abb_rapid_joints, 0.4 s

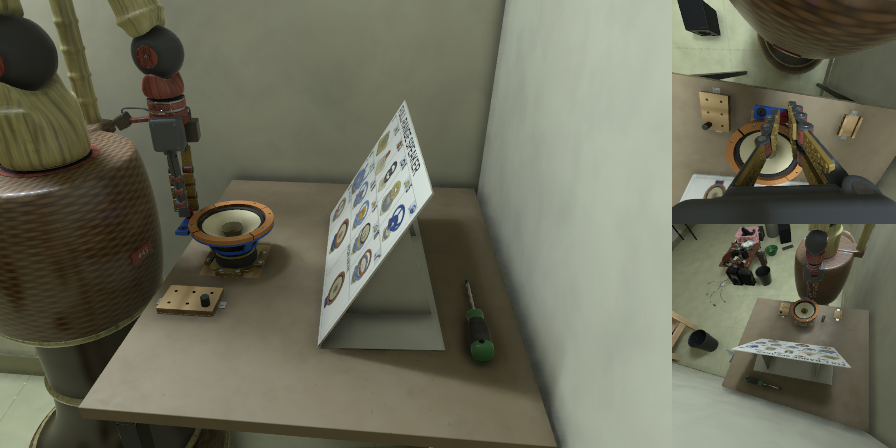R joints -7 -15 46 130 -1 19 -15, 298 33 107, 0 -1 -100, -39 92 -1, 13. Torso joints 244. Camera 828 -681 539, -26 83 -49, 95 30 -1
MoveAbsJ [-7.2,-15.1,45.9,130.1,-1.4,18.9,-14.6], vmax, fine, tool0;
g_MoveTo 13.3;
Set_torso [243.7];

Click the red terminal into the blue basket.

MoveAbsJ [-7.3,-13.8,46.8,129.0,-1.9,17.9,-14.0], vmax, fine, tool0;
g_MoveTo 6.7;
